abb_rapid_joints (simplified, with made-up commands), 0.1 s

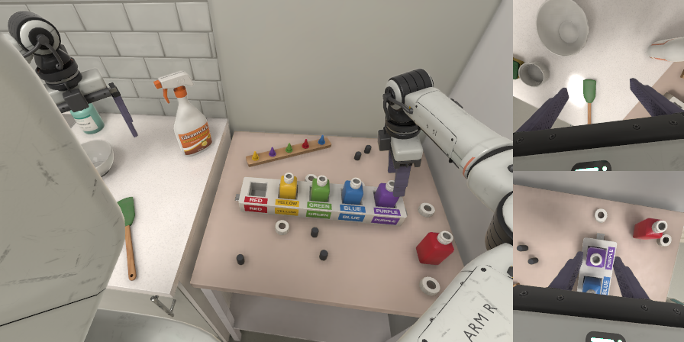R joints 111 47 -118 67 -84 89 -73, 556 -454 995, 0 -23 -97, -100 2 0, 64. L joints 110 38 -92 73 -78 104 -104, 537 262 1098, 0 0 -100, 64 -77 0, 128. Torso joints 369. Base. Camera 98 -192 1538, 64 12 -76, 12 -99 -6
T_ROB_R: MoveAbsJ [111.4,47.0,-118.1,66.5,-84.5,88.5,-73.0], v10, fine, tool0;
T_ROB_R: g_MoveTo 63.7;
T_ROB_L: MoveAbsJ [109.8,38.1,-92.3,73.1,-77.9,104.1,-103.7], v10, fine, tool0;
T_ROB_L: g_MoveTo 128.0;
Set_torso [369.4];
Set_base [0.0,0.0,0.0];

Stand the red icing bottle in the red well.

T_ROB_R: MoveAbsJ [117.8,51.0,-122.8,76.8,-89.4,91.6,-68.3], v500, fine, tool0;
T_ROB_L: MoveAbsJ [109.8,38.1,-92.3,73.1,-77.9,104.0,-103.7], v10, fine, tool0;
Set_base [-0.2,0.0,0.0];
